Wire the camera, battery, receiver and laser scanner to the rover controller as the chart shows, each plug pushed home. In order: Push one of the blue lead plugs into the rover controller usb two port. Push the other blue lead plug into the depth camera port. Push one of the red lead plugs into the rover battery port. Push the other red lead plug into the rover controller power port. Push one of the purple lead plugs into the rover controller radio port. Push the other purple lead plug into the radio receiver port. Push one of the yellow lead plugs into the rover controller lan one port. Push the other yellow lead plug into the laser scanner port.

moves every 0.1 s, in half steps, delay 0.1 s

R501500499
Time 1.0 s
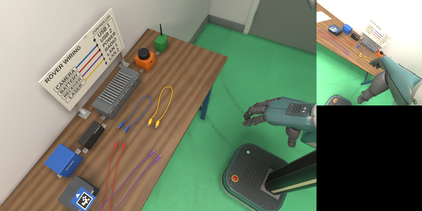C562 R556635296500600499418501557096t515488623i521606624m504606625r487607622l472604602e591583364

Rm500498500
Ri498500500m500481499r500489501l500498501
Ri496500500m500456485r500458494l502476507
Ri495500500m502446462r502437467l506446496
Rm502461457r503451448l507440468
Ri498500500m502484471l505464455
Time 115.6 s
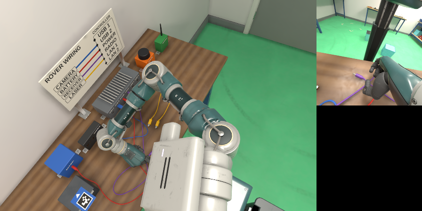C562 R460737311527593525567500426013t517527607i517566608m507544574r490541566l478539559e483661365

hold
hold
hold
R512512508
R523526519
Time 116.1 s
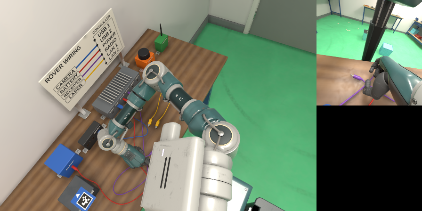C562 R460738310527593524566500424013t517527607i517566608m507544574r490541566l478539559e483661365

R526532522
R522532518500498500500
R513528509
R506524503
R501522499
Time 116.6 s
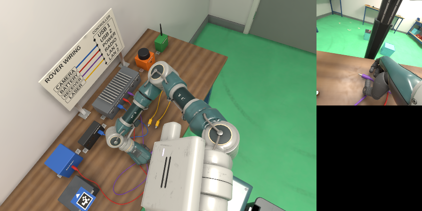C562 R466746315527593524566500425013t517527607i517566608m507544574r490541566l478539559e488665367

R501520499
R501512499
hold
hold
R500502497i500501500
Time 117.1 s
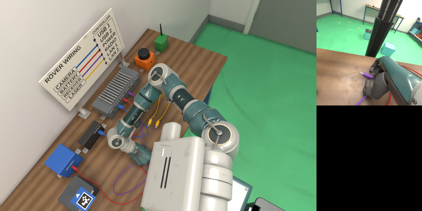C562 R466749315527593524566500425013t518527607i517566608m507544574r490541566l478539559e487667366

R500504497
Ri500501500
R500504497
Rt499500500i499501500
hold
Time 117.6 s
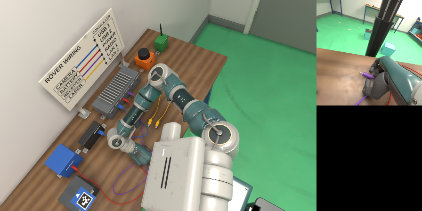C562 R466749315527593524566500425013t518527606i518566607m507544574r490541566l478539559e487667366

Rt499503500i500498500
Rt499505501i500496501
hold
Ri500496500
R501504499i501495500
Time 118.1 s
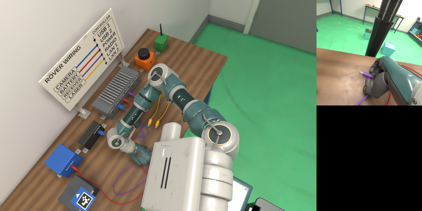C562 R466749315527593524566500425007t518531607i518563608m507544574r490541566l478539559e487667366

Ri501495500
Rt499502500i500495500
Rt499503500i500495500
Rt499504500i500498500
Rt500501499m499500499
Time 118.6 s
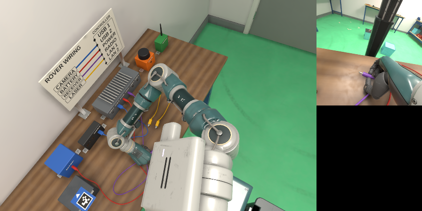C562 R466749315526593524566500425002t518533606i518557608m507544574r490541566l478539559e487667366

Rt500503498i501496498m500500497r500500497l501501498
Rl501501497
Rm500500497r500500497
Rt500503499m500500497r500500497l501500498
Rm500500497l500500498
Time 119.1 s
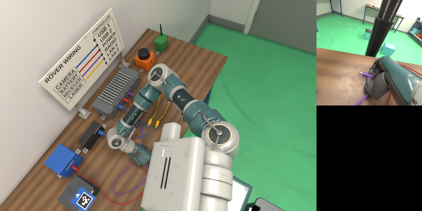C562 R466749315527593524566500425001t518534606i519557607m506544571r490541562l479540556e487667366

Rm500500497r500500497l500500498
hold
R501500499t500504498i501495498m500500497r500501498l500501498
R501492499t501509495i502490495
R501478499t501515492i502486491m500501498r500501499
R501456499t501511495i501489494m500501498r500501498l500501499
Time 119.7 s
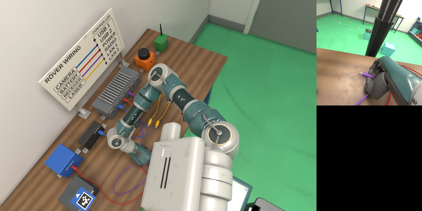C562 R466749315527593524566500425001t518534606i520556607m507544566r490541559l478540553e487667366

R500438503500498500500t500506497i499494497m500501498l500501498
R493418516500494500500t501506497r500501498
R488404530500490500500m500500499
R484394540501486499500t501507496i501493496
R483390544501486499500t502509495i502492495
